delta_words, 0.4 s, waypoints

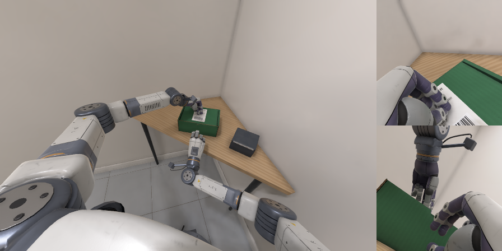R 43 542 456, 20 34 92, 7 -94 34, 16, tips 15 31 124, 24 62 125, 6 63 125, -10 41 66, -21 39 59. L 70 485 593, 38 92 -5, -53 17 -83, 0, tips 16 -48 122, 24 -52 126, 5 -40 119, -10 -42 58, -21 -41 53. Base. Head 22 45. Camera 592, 0 71 71, 100 0 0

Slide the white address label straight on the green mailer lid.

R near 2 tipaway 0 open 1t499500500i500500500m500501500r500500500l500500500 L down 3 away 1 tipaway 0t501492497i498508497m500496503r500499497l500499497 B500500500
